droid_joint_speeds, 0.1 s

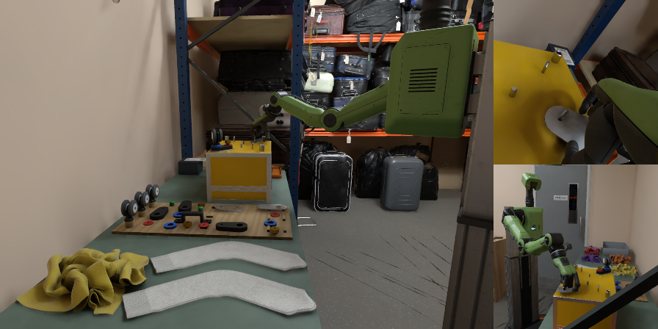R joints 59 7 52 -74 6, 757 -236 205, 1 0 -100, 98 -18 1, 29, tips 16 17 107, 16 79 108, 6 44 63, -10 42 56. Torso joints 745. Base. Camera -100 908 391, 62 -76 -20, -77 -63 0

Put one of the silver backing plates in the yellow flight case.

[0.00, 0.00, -0.01, 0.00, 0.00, 0.85, 0.000, 0.000, 0.000, 0.000, 0.000, 0.000, 0.000, 0.000, 0.000, 0.000, 0.000, 0.000, 0.000, 0.000, 0.000, 0.00]
